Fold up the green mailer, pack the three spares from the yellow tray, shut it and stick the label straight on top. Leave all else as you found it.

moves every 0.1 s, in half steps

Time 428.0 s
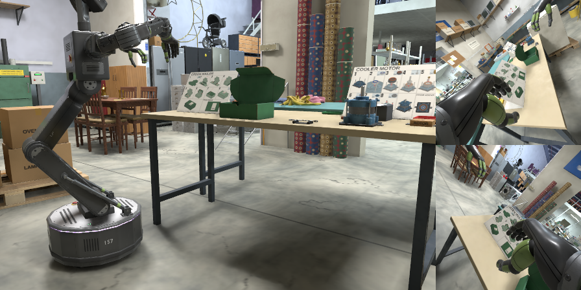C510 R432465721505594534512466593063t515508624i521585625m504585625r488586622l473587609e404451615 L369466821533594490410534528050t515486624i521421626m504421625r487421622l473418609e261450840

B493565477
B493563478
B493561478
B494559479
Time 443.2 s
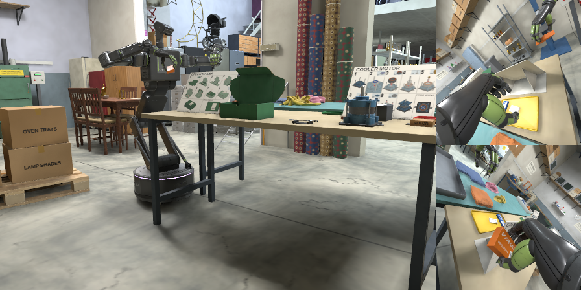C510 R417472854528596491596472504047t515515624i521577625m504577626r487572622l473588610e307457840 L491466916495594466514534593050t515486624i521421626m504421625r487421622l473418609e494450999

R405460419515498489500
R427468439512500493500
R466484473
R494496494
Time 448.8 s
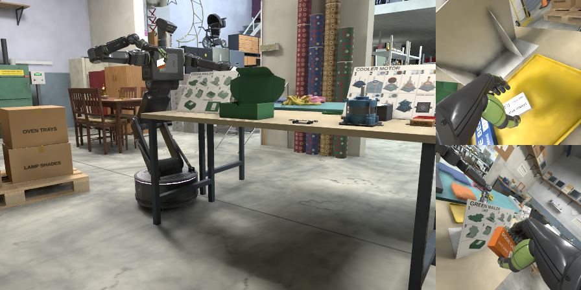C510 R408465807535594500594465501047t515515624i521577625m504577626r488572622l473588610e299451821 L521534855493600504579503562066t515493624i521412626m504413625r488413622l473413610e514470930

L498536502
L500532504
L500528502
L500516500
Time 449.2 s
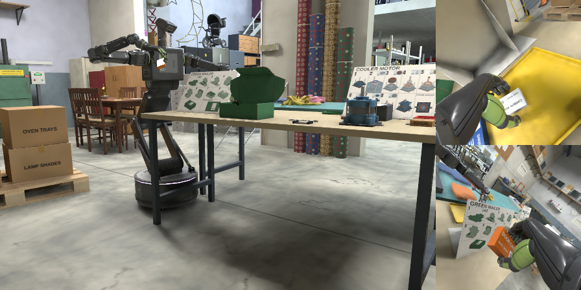C510 R408465807535594500594465501047t516515624i521577625m504577626r488572622l473588610e299451821 L521541855493600503579503561066t515493624i521412626m504413625r488413622l473413610e513474929

hold
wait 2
Rt499518497i500491499r500498500
hold
L498498504
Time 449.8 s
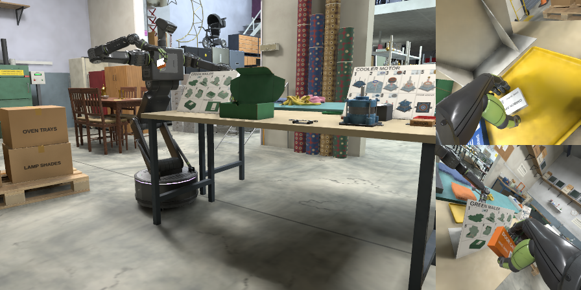C510 R408465807535594500594465501047t515515624i521577625m504577626r488572622l473588610e299451821 L521541855493600503579503561066t515493624i521412626m504413625r488413622l473413610e513475929

hold
hold
hold
Lt500494500i500504500m500505500r500504500l500501499
Ll500501499
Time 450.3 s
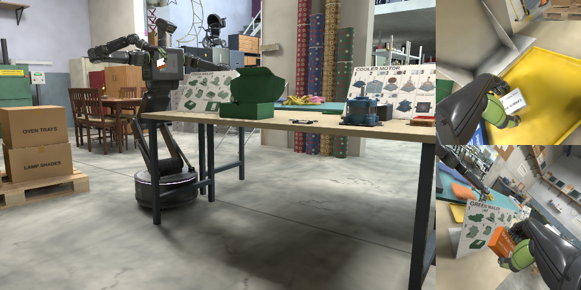C510 R408465807535594500594465501047t515515624i521577625m504577626r488572622l473588610e299451821 L521541855493600503579503562063t515492624i521414626m504414625r488414622l473414610e513475929

Lt500494500i500504500m500505500r500505500l499500499
Lt500495500i500504500m500505500r500505500l499498499
Li500505500m500505500r500505500l499497498
Lt499496500i500505500m500505500r500505500l499493498
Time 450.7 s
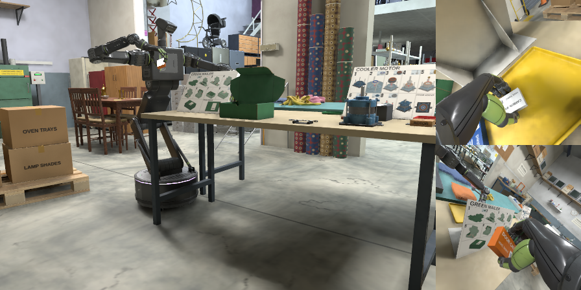C510 R408465807535594500594465501047t515515624i521577625m504577626r488572622l473588610e299451821 L521542855493600503579503562050t516485624i521419626m504421625r488420622l473418611e513475929

Lt499496500i500505500m500505500r500505500l499492498
Li500505500m500505500r500505500
Lt500501500i500506500m500499500r500506500
Lt500498500i500502500m500501500r500501500
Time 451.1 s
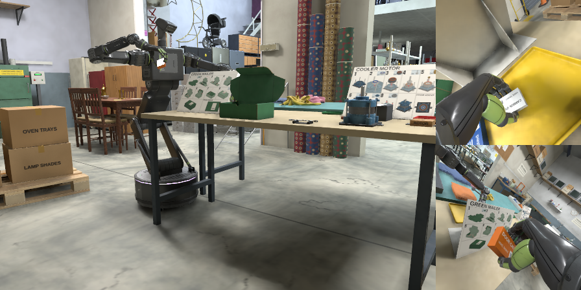C510 R408465807535594500594465501047t515515624i521577625m504577626r488572622l473588610e299451821 L521541855493600503579503561046t515485624i521425626m504424625r488425622l472410609e513475929

Lt501489499i500503499m500502499r500501499
Lt501482497i500506498m500504499r500502499
Lt501481497i500508499m500504499
Li500509499m500505499r500502500
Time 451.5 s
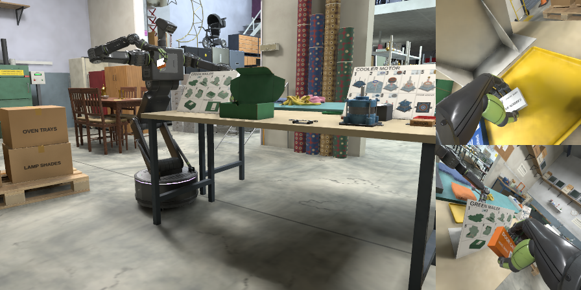C510 R408465807535594500594465501047t515515624i521577625m504577626r488572622l473588610e299451821 L521542855493600503579503561043t516483624i521424625m504425625r488425622l472410609e513475929

Lt500483497i500510499
hold
Lr500503499
L500484502
L498458502e509476507
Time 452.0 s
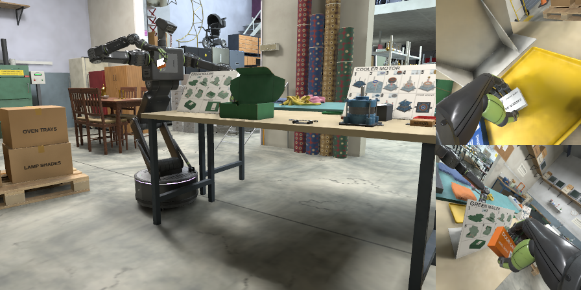C510 R408465807535594500594465501047t515515624i521577625m504577626r488572622l473588610e299451821 L521541855493600503579503562043t516483624i521425626m504425625r488425622l472410609e513474930

L498430502e513462513
L498410504e513458517
L497396508500496502500e512456529
L491388515498490502500e515454539
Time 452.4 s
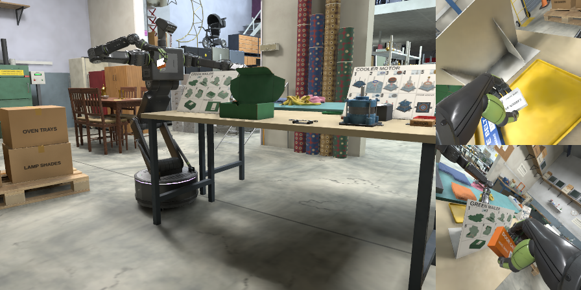C510 R408466807535594500594465500047t515515624i521577625m504577626r488572622l473588610e299451821 L521522855493600503578504563043t516483624i521425626m504425625r488425621l472410609e516465934

L488388521494488502500e514456549
L486388523492484503500e510458555
L484388525492482505500t499483497r500502500
L484388527492480505500
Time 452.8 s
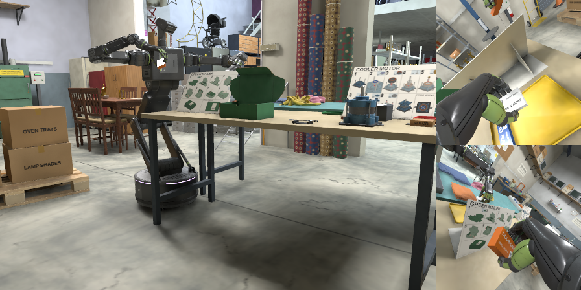C510 R408465807535594500594465501047t515515624i521577625m504577626r488572622l473588610e299451821 L518498859492600497570508571043t516483624i521425626m504425625r488425622l472410609e518456947

L479396534490476505500
L467408545488470505500
L456422560485462507500
L448434574479454508500
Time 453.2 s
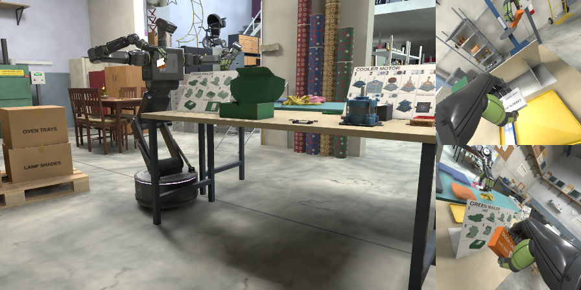C510 R408465806535594500594465501047t515515624i521577625m504577626r488572622l473588610e299451821 L512478868491599486551517584043t515483624i521425626m504425625r488425622l472410609e516451965

L440440581477448510500
L436442581477448510500
L449456562483462507500
L474480528492482505500
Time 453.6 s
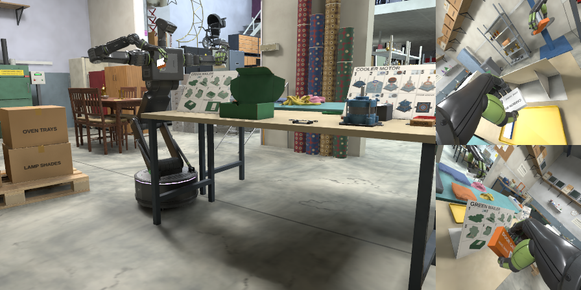C510 R408465807535594500594465501047t515515624i521577625m504577626r488572622l473588610e299451821 L500465884495594467518534592043t515483624i521425626m504425625r488425622l472410609e504450993

hold
hold
hold
hold
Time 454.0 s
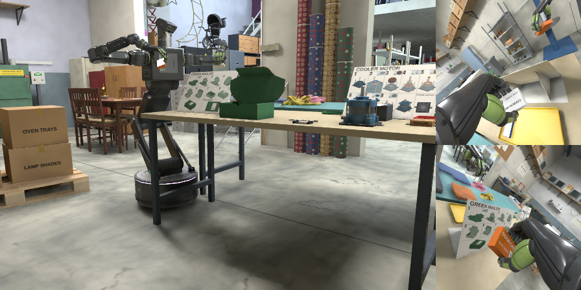C510 R408465807535594500594465501047t515515624i521577625m504577626r488572622l473588610e299451821 L499465884494594466516534593043t515483624i521425626m504425625r488425622l472410609e503450994

hold
L498500502
L498500500
hold
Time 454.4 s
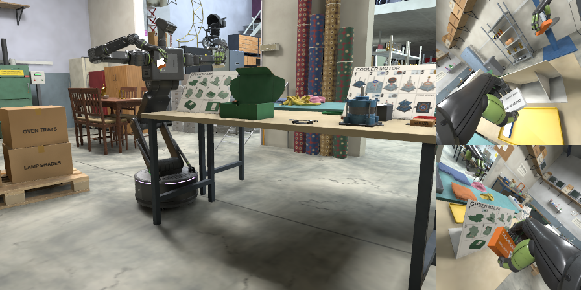C510 R408465807535594500594465501047t515515624i521577625m504577626r488572622l473588610e299451821 L499465884494594466516534593043t515483624i521425626m504425625r488425622l472410609e503450994

hold
hold
B499499501
B498495505
B495490511
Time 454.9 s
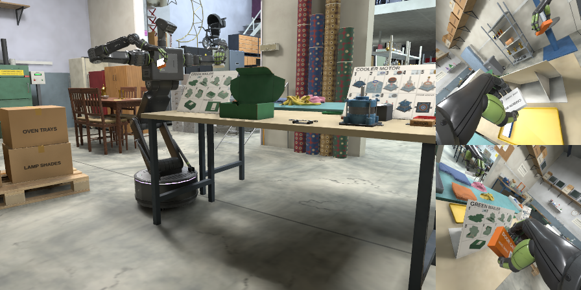C510 R409465807534594500594466501047t515515624i521577625m504577626r488572622l473588610e299451820 L499465884494594466515534593043t515483624i521425626m504425625r488425622l472410609e502450995

B492484517
B489478523
B486473528
B484468533
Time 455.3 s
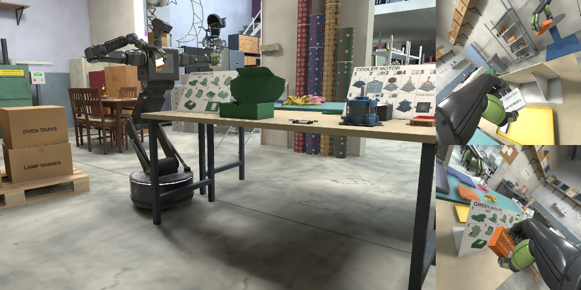C510 R406465806534594503594466507047t515515624i521577625m504577626r488572622l473588610e296451812 L491465889497594466509534594043t515483624i521425626m504425625r488425622l472410609e487450999

B482463538
B480459543
B478455547
B477451551
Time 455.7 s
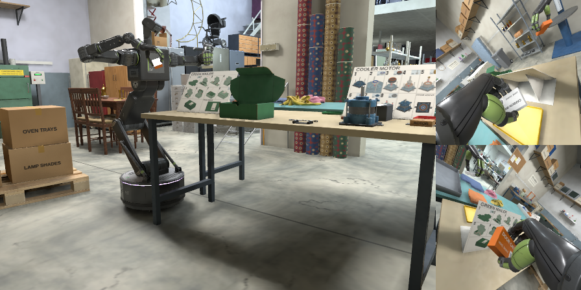C510 R402465803534594507592466519047t515515624i521577625m504577626r488572622l473588610e292451795 L475465897501594466497534594043t515483624i521425626m504425625r488425622l472410609e457450999

B475447555
B474443558
B473440561
B472438564
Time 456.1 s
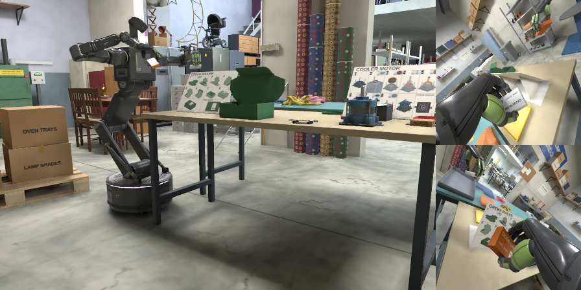C510 R396465799532594513587466535047t515515624i521577625m504577626r488572622l473588610e290451772 L452465904507594466481534592043t515483624i521425626m504425625r488425622l472410609e416450999

B471437565
B470435567
B470434568
B470434568
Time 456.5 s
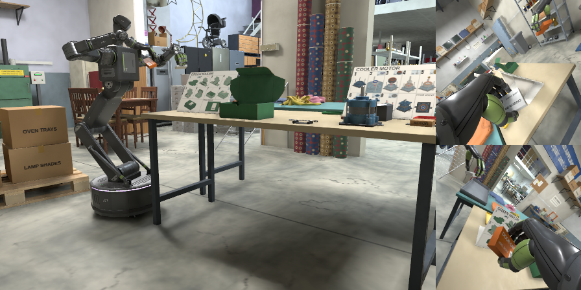C510 R391465794529594518579466550047t515515624i521577625m504577626r488572622l473588610e292451745 L428465907513594468465534587043t515483624i521425626m504425625r488425622l472410609e367450999

B470434568
B470434568
B471435567
B471437565
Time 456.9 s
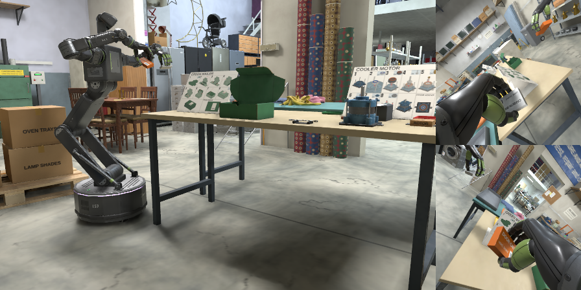C510 R387465786524594525566465567047t515515624i521577625m504577626r488572622l473588610e301451718 L396465905520594472445534576043t515483624i521425626m504425625r488425622l472410609e321450985

B472439563
B473441561
B474444558
B475448554
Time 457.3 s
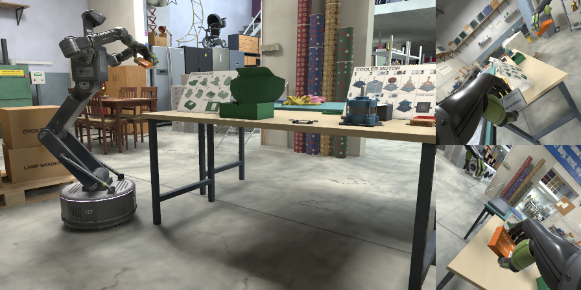C510 R385465778519594529552465578047t515515624i521577625m504577626r488572622l473588610e313451696 L371465897525594476432534565043t515483624i521425626m504425625r488425622l472410609e283450962

B477451551
B479455547
B481459542
B482464537
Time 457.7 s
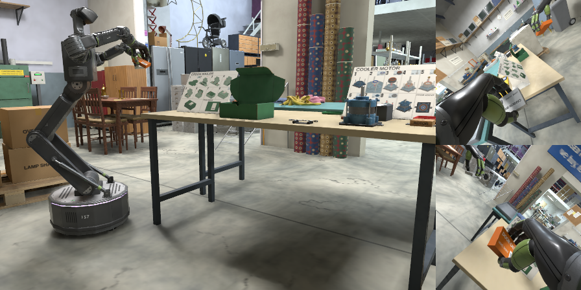C510 R384465773515594531540465585047t515515624i521577625m504577626r488572622l473588610e325451681 L354465888528594480423534554043t515483624i521425626m504425625r488425622l472410609e257450940

B484469533
B487474527
B490479521
B492485516
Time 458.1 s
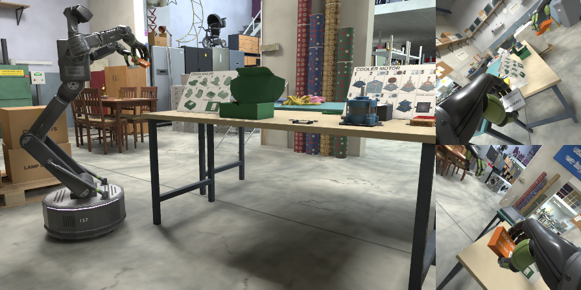C510 R384465769512594533533465588047t515515624i521577625m504577626r488572622l473588610e333451673 L344465881530594483419534548043t515483624i521425626m504425625r488425622l472410609e243450925

B495491511
B498496505
B500497501
B501495501
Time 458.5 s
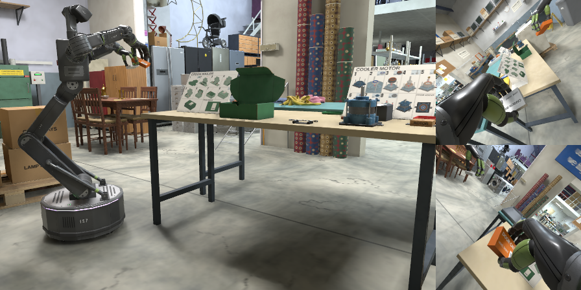C510 R384465769512594533531465589047t515515624i521577625m504577626r488572622l473588610e335451671 L342465880530594483418534546043t515483624i521425626m504425625r488425622l472410609e240450921

B502491502
B503487504
B504482505
B504478506
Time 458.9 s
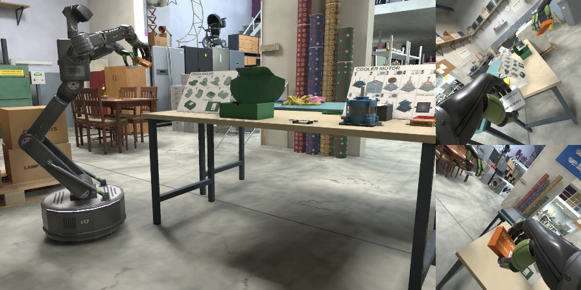C510 R387465766511594533530466589047t515515624i521577625m504577626r488572622l473588610e339451667 L344465877530594484418534545043t515483624i521425626m504425625r488425622l472410609e241450916

B505475507
Lt499483497i499510498m501505499r501503500 B506471509
B507467510
B508464510
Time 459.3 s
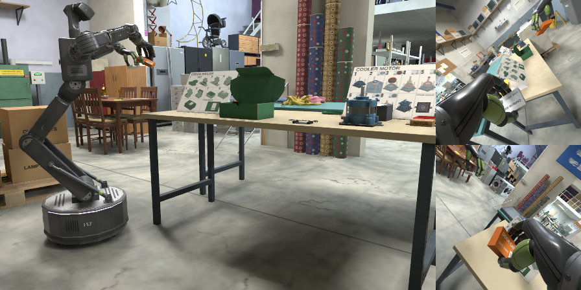C510 R395465758510594533528466590047t515515624i521577625m504577626r488572622l473588610e349451658 L348465868531594484416534543043t514483624i520425625m504425625r488425622l472410609e245450905

B509460511
B510457512
B511453514
B511450514
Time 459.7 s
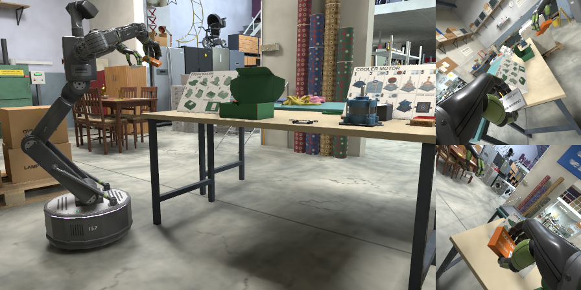C510 R407465746509594533524466591047t515515624i521577625m504577626r488572622l473588610e365451645 L356465854531594485415534540043t514483624i520425625m504425625r488425622l472410609e252450888

B511447515
B512445516
B513443517
B514441517
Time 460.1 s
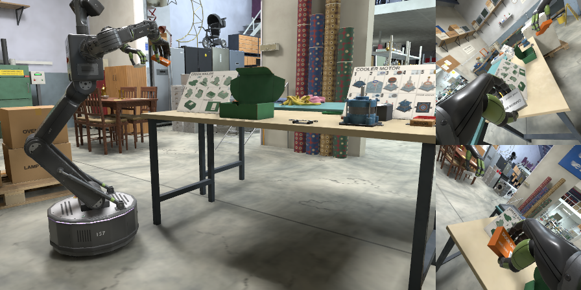C510 R422465732508594534520465592047t515515624i521577625m504577626r488572622l473588610e385451629 L367465838532594487413534536043t514483624i520425625m504425625r488425622l472410609e260450866

B514438518
B514436518
B515435519
B515434519
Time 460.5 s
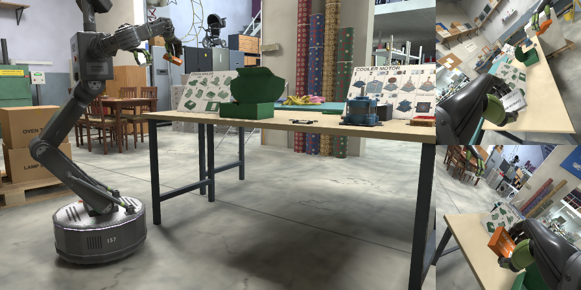C510 R441465717506594534515465593047t515515624i521577625m504577626r488572622l473588610e410451612 L380465819532594489411534531043t514483624i520425625m504425625r488425622l472410609e272450842

B515432519
B515431519
Lt501482496i500509498m500505499 B516431520
B516431521
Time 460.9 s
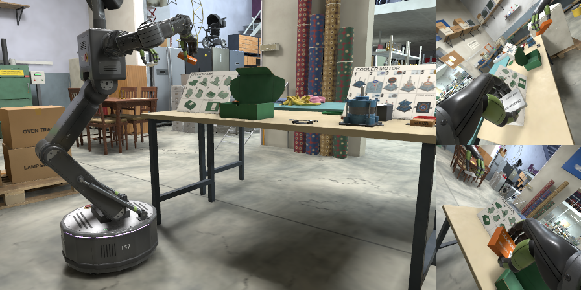C510 R463465702504594534509465593047t515515624i521577625m504577626r488572622l473588610e438451595 L396465800533594491410534525043t514483624i521425625m504425625r488425622l472410609e286450816

B516430520
B516430520
B516431520
B516431520
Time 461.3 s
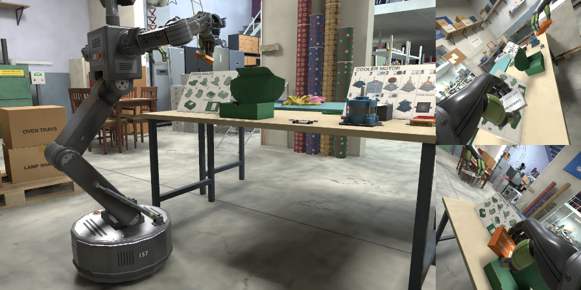C510 R486465688501594535503465594047t515515624i521577625m504577626r488572622l473588610e467451580 L412465782533594493408534520043t515483624i521425625m504425625r488425622l472410609e302450791

B515432519
B515434519
B515435519
B515436519
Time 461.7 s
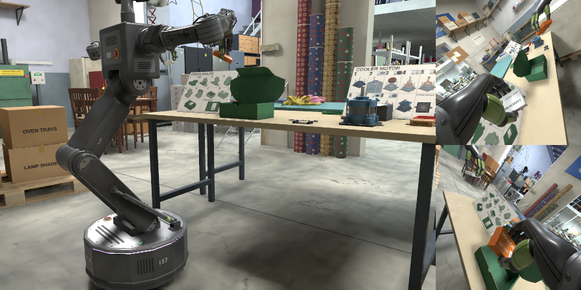C510 R508465676499594535498465594047t515515624i521577625m504577626r488572622l473588610e496451567 L430465765534594495407534514043t515483624i521425625m504425625r488425622l472410609e319450768

B514437518
B513439517
B513442517
B513445516
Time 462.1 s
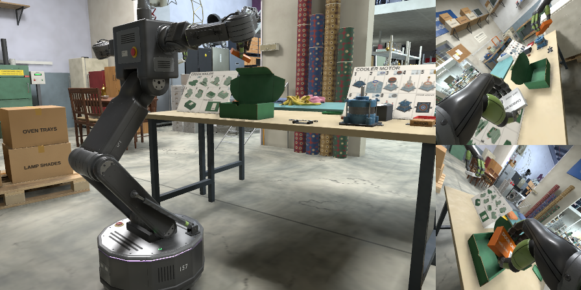C510 R530465666497594535493465594047t515515624i521577625m504577626r488572622l473588610e523451557 L446465751534594497406534509043t515483624i521425625m504425625r488425622l472410609e336450748

B512447515
B511450514
B510453514
B510456513
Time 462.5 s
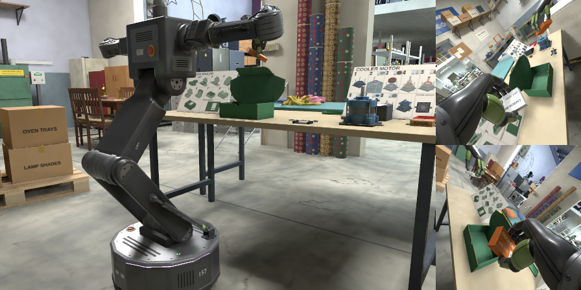C510 R548465659496594534489465593047t515515624i521577625m504577626r488572622l473588610e546451549 L461465740534594498406534505043t515483624i521425625m504425625r488425622l472410609e350450732

Rt499518497i499491499m500493498r501498500 B509459512
B508462511
B507466510
Lt501483497r500504499 B507470508
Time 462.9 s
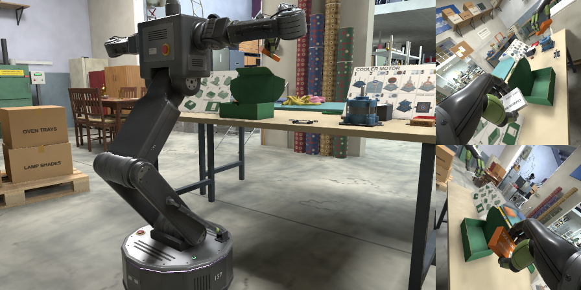C510 R560465654495594534486465593047t514515624i520577625m504577626r488572622l473588610e564451544 L470465733534594499406534502043t515483624i521425625m504425625r488425622l472410609e362450720

B506474507
B505477506
B504481506
B503486504
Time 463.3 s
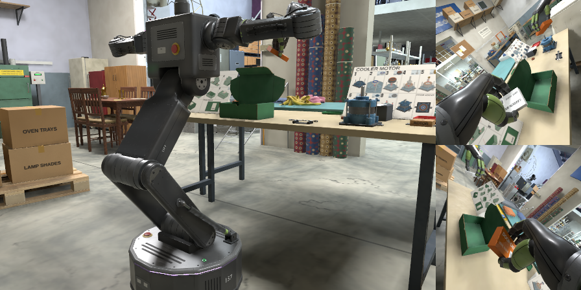C510 R570465651494594534484465592047t514515624i520577625m504577626r488572623l473588610e574451541 L479465727534594500406534500043t516483624i521425625m504425625r488425622l472410609e369450713

B502490503
B501494502
hold
hold
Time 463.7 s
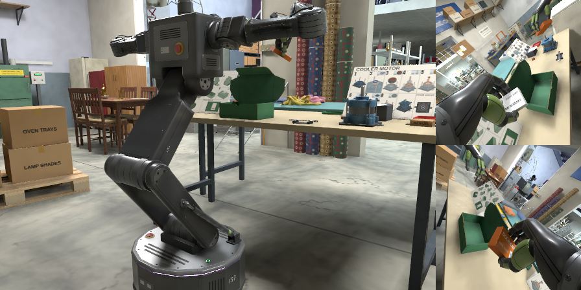C510 R572465650494594534483465592047t514515624i520577625m504577626r488572623l473588610e578451541 L481465726534594500406534499043t516483624i521425625m504425625r488425622l472410609e371450711

hold
hold
hold
R498504504498502498500
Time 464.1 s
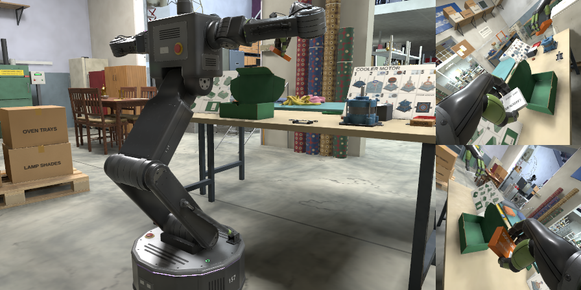C510 R572465650494594534483465592047t514515624i520577625m504577626r488572623l473588610e577451541 L480465726534594500406534499043t516483624i521425625m504425625r488425622l472410609e371450711

R482532529491514493500
R464560557485526487500
R454574574483532483500
R454576580483536483500
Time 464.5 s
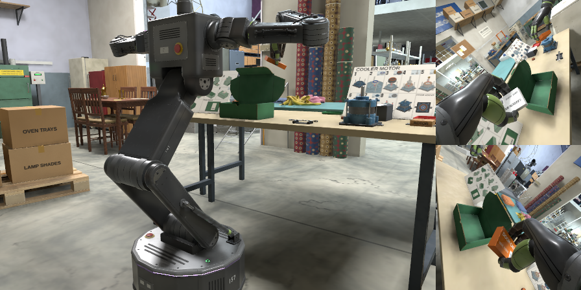C510 R566477660506597525496476597047t514515624i520577625m504577626r488572623l473588610e585458555 L480465726534594500406534499043t516483624i521425625m504425625r488425622l472410609e371450711

R454578582483538481500
R452580584482538479500
R450582586482540479500
R450582584480540479500
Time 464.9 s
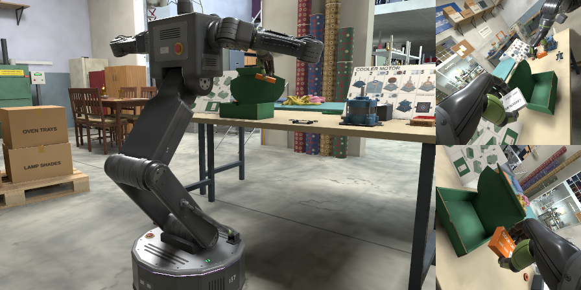C510 R557495678524597507522487597047t514515624i520577625m504577626r488572623l473588610e589471595 L480465726534594500406534499043t516483624i521425625m504425625r488425622l472410609e371450711

R448582582480538479500e441538677
R450584582480538479500e424530660
R462588575483534481500e421532624
R479594562487526485500e430534584
